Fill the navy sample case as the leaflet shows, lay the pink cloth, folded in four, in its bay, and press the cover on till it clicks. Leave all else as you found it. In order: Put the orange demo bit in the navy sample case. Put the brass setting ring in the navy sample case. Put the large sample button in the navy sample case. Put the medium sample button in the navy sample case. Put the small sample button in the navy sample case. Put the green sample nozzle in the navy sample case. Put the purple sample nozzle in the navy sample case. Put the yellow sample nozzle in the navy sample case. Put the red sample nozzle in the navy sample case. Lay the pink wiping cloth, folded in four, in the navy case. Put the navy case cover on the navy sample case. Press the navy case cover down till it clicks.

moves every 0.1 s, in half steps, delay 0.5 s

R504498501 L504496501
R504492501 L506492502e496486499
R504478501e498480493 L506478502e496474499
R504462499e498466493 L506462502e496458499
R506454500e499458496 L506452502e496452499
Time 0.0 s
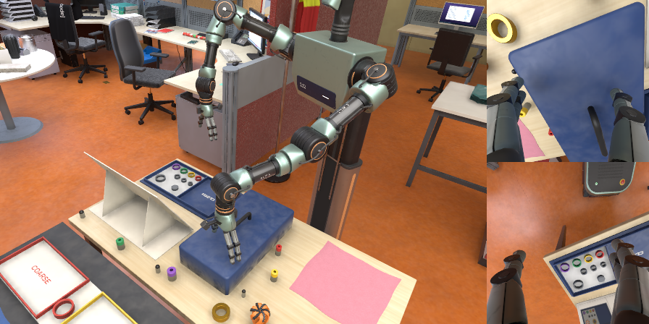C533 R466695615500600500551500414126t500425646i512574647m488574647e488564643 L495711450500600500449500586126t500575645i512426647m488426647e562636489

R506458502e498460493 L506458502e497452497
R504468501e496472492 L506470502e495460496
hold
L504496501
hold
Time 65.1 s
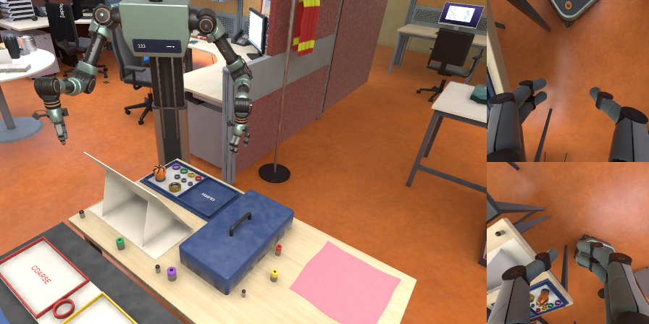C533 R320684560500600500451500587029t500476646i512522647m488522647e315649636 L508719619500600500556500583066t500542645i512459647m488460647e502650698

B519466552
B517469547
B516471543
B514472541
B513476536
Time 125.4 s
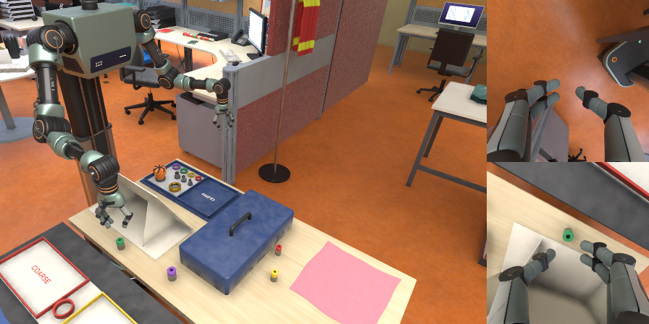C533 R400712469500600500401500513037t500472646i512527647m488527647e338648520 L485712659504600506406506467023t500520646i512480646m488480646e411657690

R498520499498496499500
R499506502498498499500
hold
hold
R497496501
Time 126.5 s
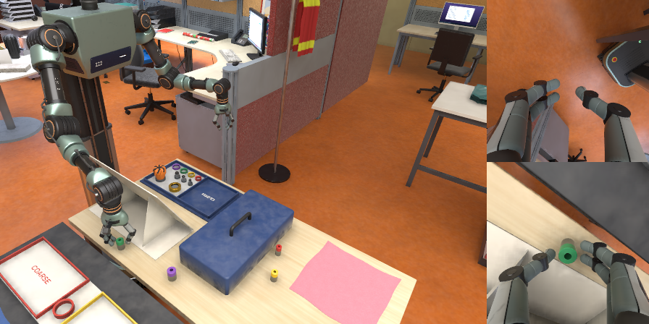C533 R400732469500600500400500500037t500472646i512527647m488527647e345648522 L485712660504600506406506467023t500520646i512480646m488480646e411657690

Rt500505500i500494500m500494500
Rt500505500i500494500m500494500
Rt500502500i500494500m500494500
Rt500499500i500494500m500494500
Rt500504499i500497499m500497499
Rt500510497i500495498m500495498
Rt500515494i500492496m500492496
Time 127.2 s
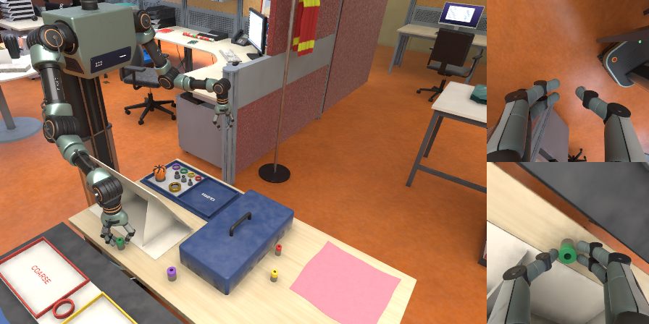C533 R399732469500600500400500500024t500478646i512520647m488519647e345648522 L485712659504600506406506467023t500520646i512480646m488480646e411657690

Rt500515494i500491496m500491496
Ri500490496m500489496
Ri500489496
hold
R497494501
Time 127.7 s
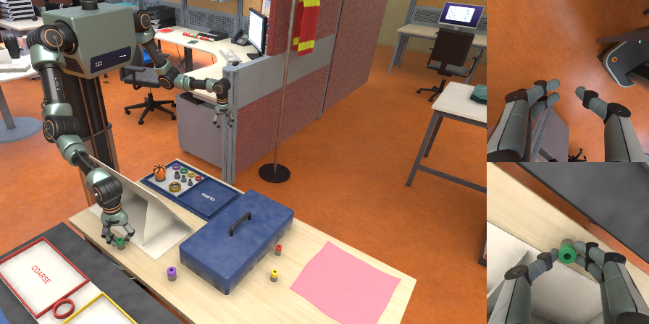C533 R399732469500600500400500500019t500480646i512516647m488516647e345648522 L485712659504600506406506467023t500520646i512480646m488480646e411657690

R497476501
R499454502
R501432498
R504418495499500497500
R517406489495498496500
R529400483491496495500
R540400478489494494500
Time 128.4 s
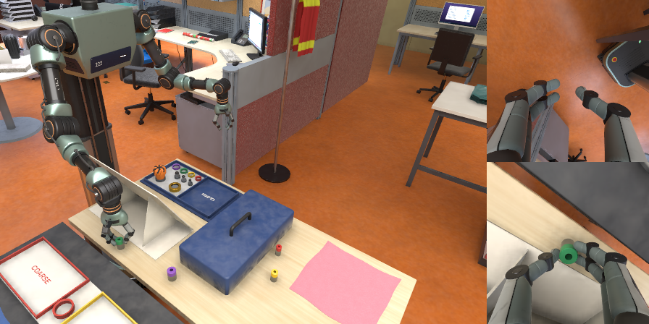C533 R399729469500600500400500500018t500481645i512516647m488516647e343649522 L485712659504600506406506467023t500520646i512480646m488480646e411657690

R545404476486494493500
R548402473482492491500
R546402474482494491500
R543398475482494491500
R538400477482496491500
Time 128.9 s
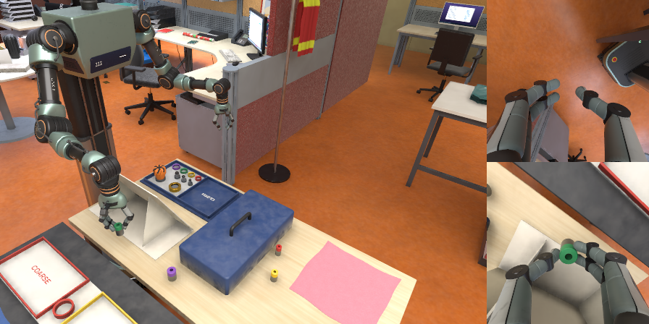C533 R404706466503600495400503498018t500481645i512516647m488516647e340646518 L485712659504600506406506467023t500520646i512480646m488480646e411657690

R533402480482496491500
R533398480482496491500
R529396483482496491500
R524396485482498491500
R520396490482500491500
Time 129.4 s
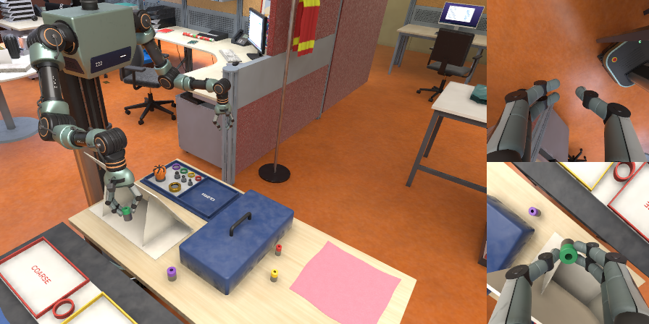C533 R417681458511597480401510491018t500481645i512516647m488516647e347642515 L485712659504600506406506467023t500520646i512480646m488480646e411657690

R521400501482498491500
R528434529489494496500
R535472557497492501500
R532520575508490507500
R525556579513490511500
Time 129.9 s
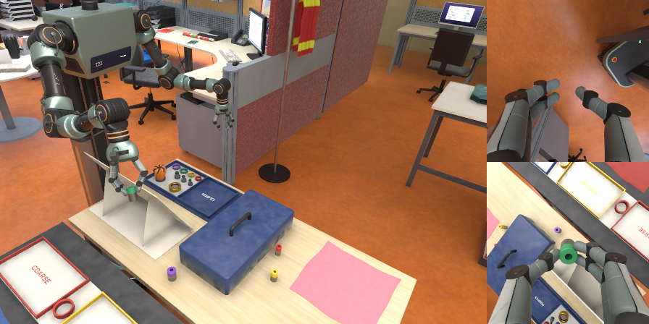C533 R425654452519591464402516487018t500481645i512516647m488516647e355635511 L485712659504600506406506467023t500520646i512480646m488480646e411657690

R517572578515490512500
R512572579517490512500
R508570579519490513500
R508566584517490512500
R504566589517490512500
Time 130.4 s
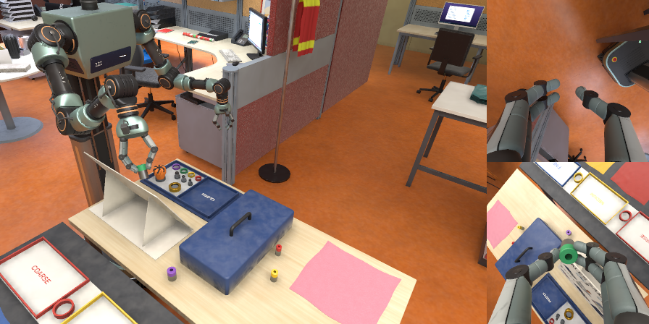C533 R434646464521591463403515480018t500481645i512516647m488516647e364638520 L485712660504600506406506467023t500520646i512480646m488480646e411657690

R502560588517490512500
R500558587517490512500
R499558587517490511500
R499558580516492510500
R496562575516492510500
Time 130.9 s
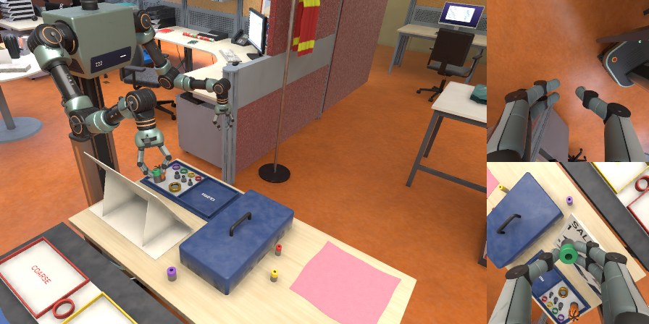C533 R437666486513597479404507472018t500481645i512516647m488516647e367646534 L485712659504600506406506467023t500520646i512480646m488480646e411657690

R495562560512494509500
R495562543509496505500
R496550522
R495540509
R496522501
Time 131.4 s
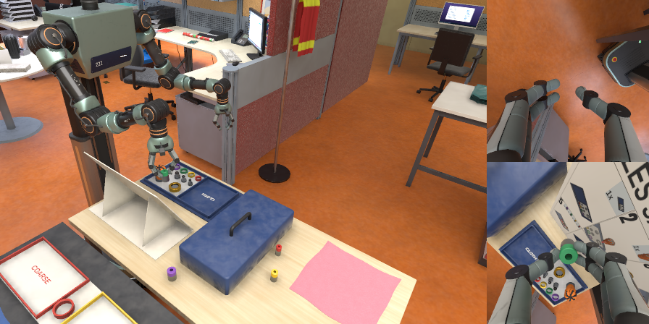C533 R438683509504600495406502465018t500481645i512516647m488516647e368650547 L485712660504600506406506467023t500520646i512480646m488480646e411657690

hold
hold
hold
hold
hold
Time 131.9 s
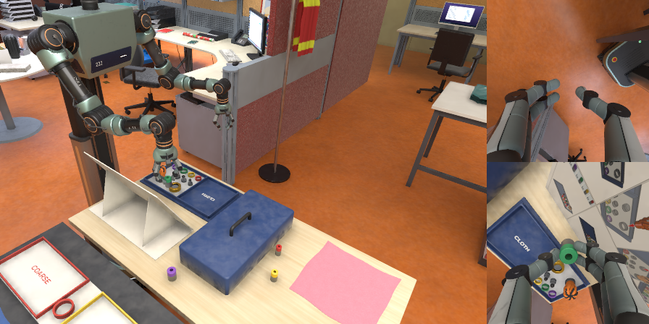C533 R437697517500600500407500463018t500481645i512516647m488516647e366653552 L485712660504600506406506467023t500520646i512480646m488480646e411657690

hold
R496496499
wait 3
B500502499
B499507496
B498515492
B496524487
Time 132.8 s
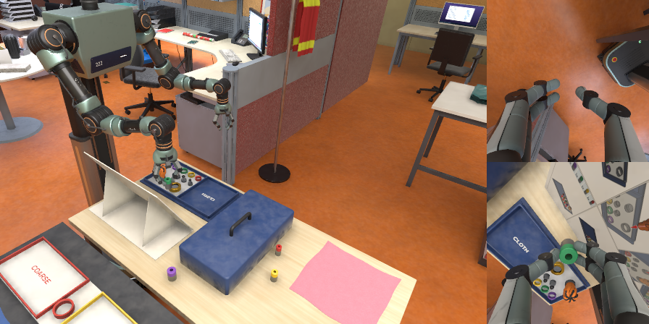C533 R437697517501600500407501463018t500481645i512516647m488516647e366653552 L485712660504600506406506467023t500520646i512480646m488480646e411657690

B495532482
B494539478
B494546475
B494551471
B493556468
B492562465
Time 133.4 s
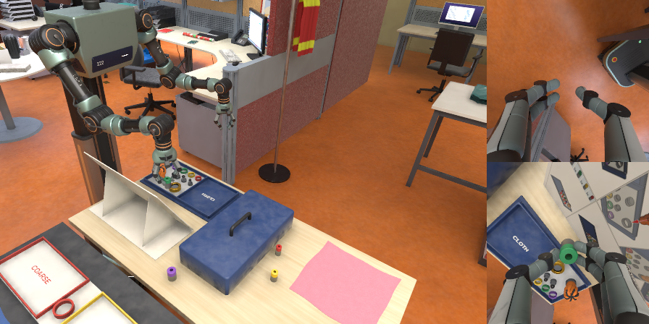C533 R436698520501600500406501465018t500481645i512516647m488516647e366653560 L488712661504600506405506470023t500520646i512480646m488480646e416657697

B492566464
B492569462
B491571460
B491572459
B492571460
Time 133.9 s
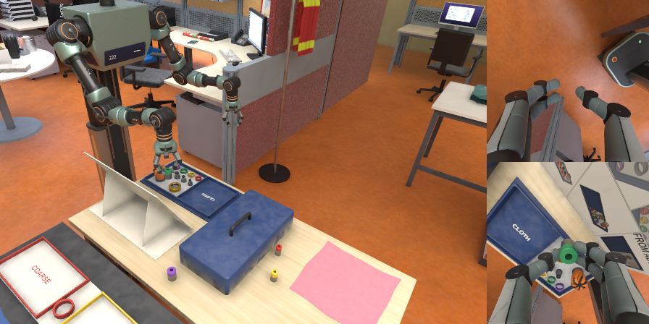C533 R434697536501600500403501475018t500481645i512516647m488516647e369653583 L501712671505600505402506480023t500520646i512480646m488480646e433657714

B492570461
B492568462
B492565463
B492562465
B492557468
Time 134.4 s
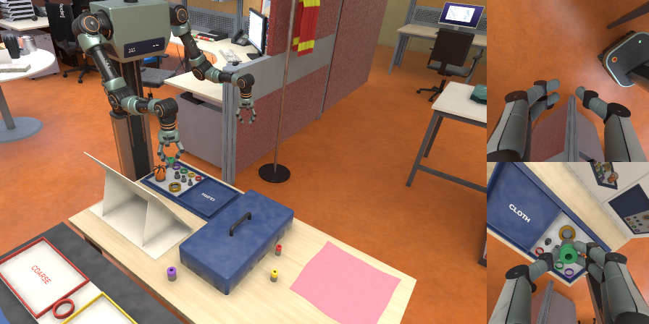C533 R434697559501600500401501490018t500481645i512516647m488516647e377653615 L520712683506600504400506495023t500520646i512480646m488480646e460657735

B493552471
B494547473
B495540477
B496533482
B496525486
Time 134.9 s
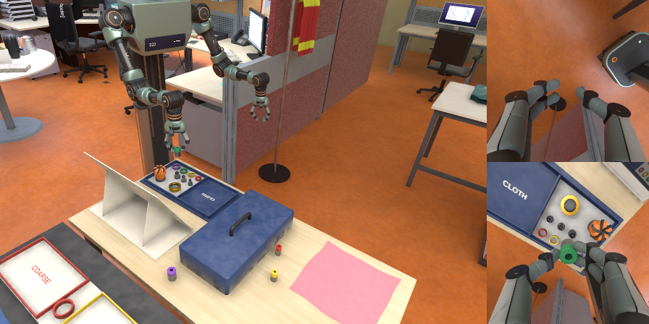C533 R437697577500600500400500503018t500481645i512516647m488516647e386653637 L538712689506600504400506508023t500520646i512480646m488480646e482657747

B497517490
Rt500512496m500488495 B499509495
hold
hold
hold
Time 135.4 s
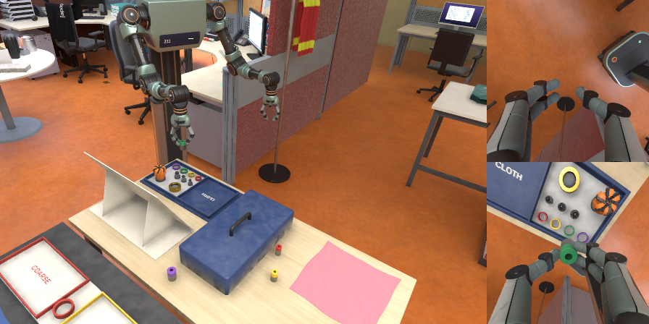C533 R441697592500600500401500512018t500481645i512516647m488516647e396653657 L553712693506600503402506517023t500520646i512480646m488480646e503657756

hold
hold
hold
hold
hold
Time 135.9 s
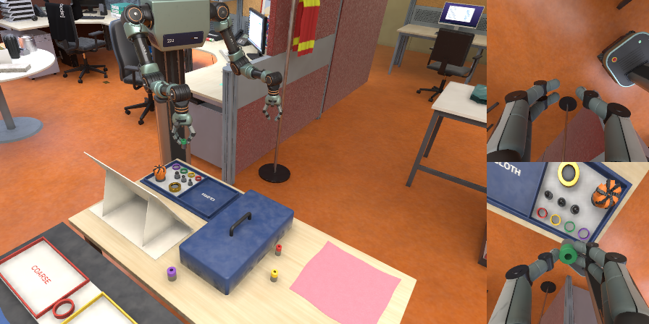C533 R441697593500600500401500514018t500481645i512516646m488515646e397653659 L554712693506600503402506519023t500520646i512480646m488480646e505657757

hold
R492522493
R487550489500498500500
R488574491
R494586498
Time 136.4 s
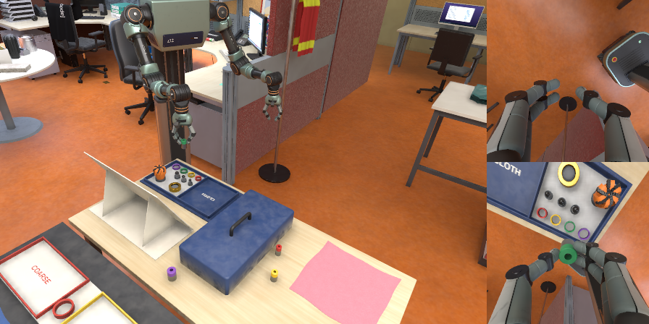C533 R442697594500600500401500514018t500481645i512516646m488515646e397653659 L554712694506600503402506519023t500520646i512480646m488480646e505657757

R497584501t500513495m500490496
R497570501
R497554501
R497536501
R497518501
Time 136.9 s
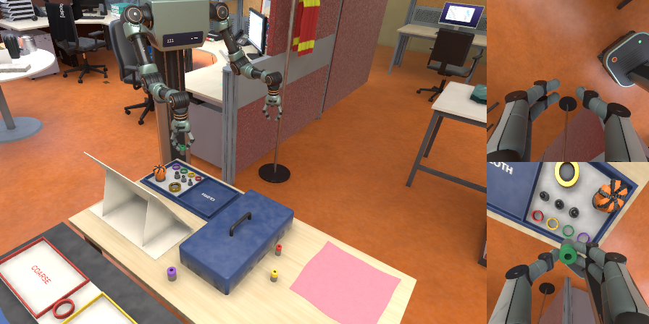C533 R440710592500600500401500513018t500481645i512516646m488515646e395653658 L554712693506600503402506519023t500520646i512480646m488480646e505657757

hold
hold
hold
hold
hold
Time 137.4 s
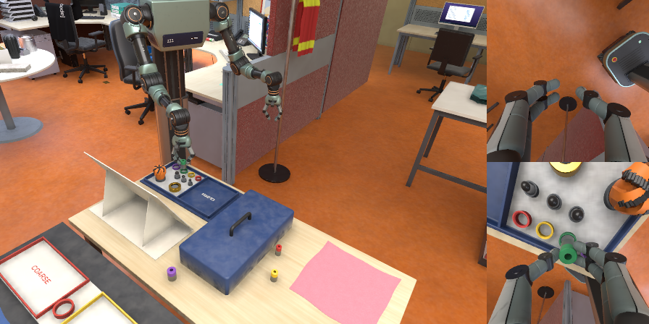C533 R440726592500600500401500513018t500481645i512516646m488515646e396652657 L554712693506600503402506519023t500520646i512480646m488480646e505657757

R499498502
R500500500
R500502500
R497504501
R497506501
R497506501
R497506501
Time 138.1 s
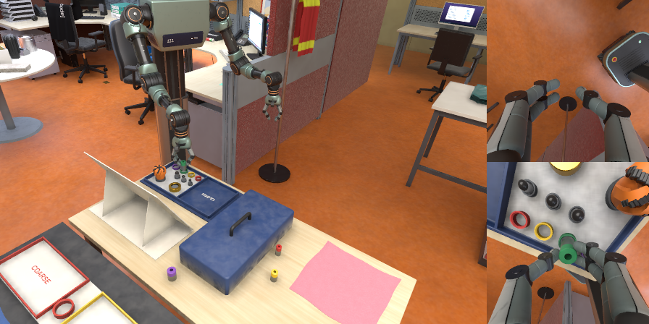C533 R440726592500600500401500513018t500481645i512516646m488515646e396652657 L554712694506600503402506519023t500520646i512480646m488480646e505657757

R497508501
R499506502
R499506502
hold
hold
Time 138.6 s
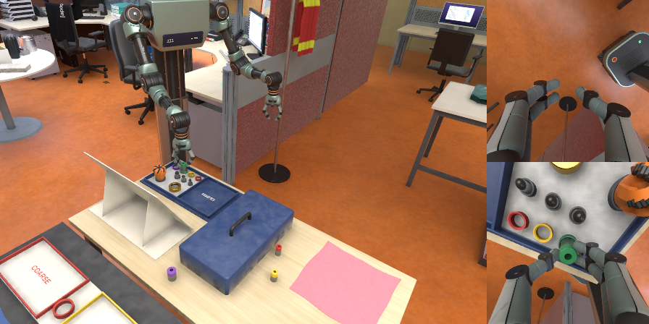C533 R440729591500600500401500513018t500481645i512516646m488515646e396652656 L554712693506600503402506519023t500520646i512480646m488480646e505657757

hold
Rt500510497i500492498m500492498
Rt500503499i500497499m500497499
Rt500499500i500501500m500501500
Rt500498500i500502500m500502500
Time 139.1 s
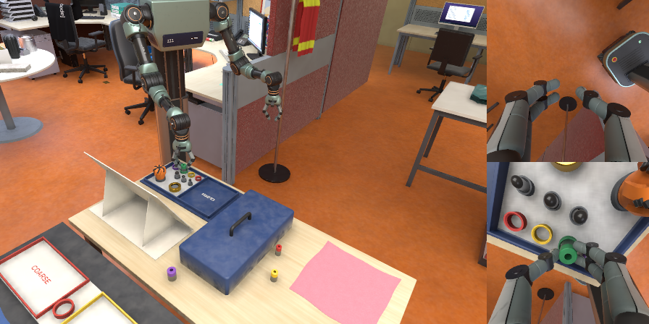C533 R440730591500600500401500513018t500481645i512516646m488515646e397651656 L554712694506600503402506519023t500520646i512480646m488480646e505657757

Rt500497500i500503500m500503500
Rt500496500i500504500m500504500
Rt500493500i500509500m500509500
Rt500496500
hold
Ri500502500
hold
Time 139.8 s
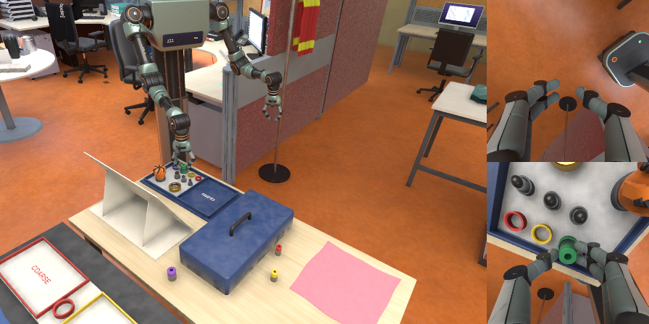C533 R440730591500600500401500513024t500477646i512518647m488518647e397651656 L554712694506600503402506519023t500520646i512480646m488480646e505657757

hold
R497478501
R497454501
R497436501
R499426502
R499426502
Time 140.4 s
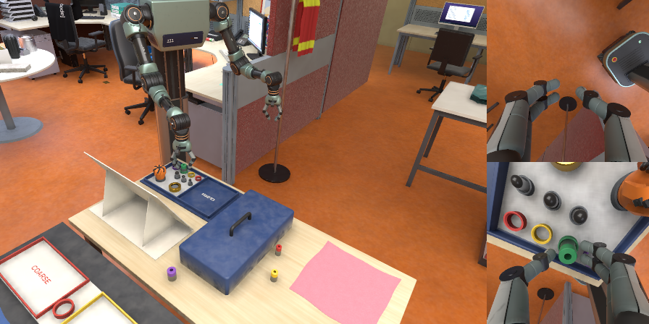C533 R440730591500600500401500513037t500473646i512526647m488527647e397651656 L554712694506600503402506519023t500520646i512480646m488480646e505657757

R497426501
R497438501
R499454502
R499476502
hold
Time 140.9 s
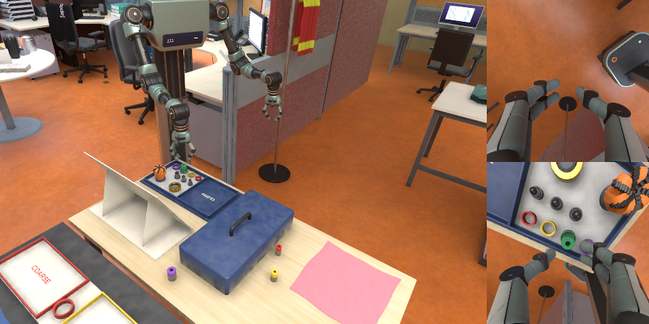C533 R440714591501600499401501513037t500473646i512526647m488527647e395653658 L554712694506600503402506519023t500520646i512480646m488480646e505657757

R497498501
hold
hold
B502501499
B506503497
